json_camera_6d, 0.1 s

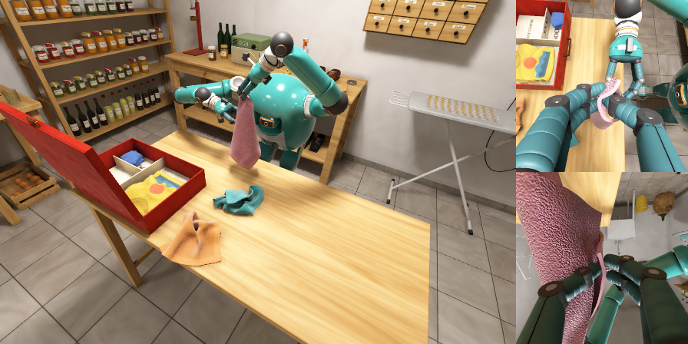R -60 -219 1062, 81 56 -17, 51 -53 68, 4, tips 0 -9 146, 12 10 147, -12 13 146. L -55 -292 912, -54 41 73, 51 -53 68, 0, tips 0 5 145, 12 -3 146, -12 -5 147. Base. Camera 714, 5 -78 -63
{"right": {"position": [-0.060, -0.219, 1.062], "rotation": [-0.291, 0.640, 0.711, 0.505, -0.528, 0.683], "gripper": 0.004, "thumb": [0.000, -0.009, 0.146], "index": [0.012, 0.010, 0.147], "middle": [-0.012, 0.013, 0.146]}, "left": {"position": [-0.055, -0.292, 0.912], "rotation": [-0.669, -0.739, -0.079, 0.506, -0.531, 0.680], "gripper": 0.000, "thumb": [0.000, 0.005, 0.145], "index": [0.012, -0.003, 0.146], "middle": [-0.012, -0.005, 0.147]}, "base": [0.000, 0.000, 0.000]}

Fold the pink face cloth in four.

{"right": {"position": [-0.059, -0.218, 1.061], "rotation": [-0.289, 0.641, 0.711, 0.505, -0.529, 0.682], "gripper": 0.000, "thumb": [0.000, -0.003, 0.145], "index": [0.012, 0.005, 0.146], "middle": [-0.012, 0.008, 0.146]}, "left": {"position": [-0.054, -0.292, 0.912], "rotation": [-0.668, -0.740, -0.078, 0.507, -0.529, 0.680], "gripper": 0.000, "thumb": [0.000, -0.021, 0.129], "index": [0.012, 0.017, 0.135], "middle": [-0.012, 0.018, 0.134]}, "base": [0.000, 0.000, 0.000]}
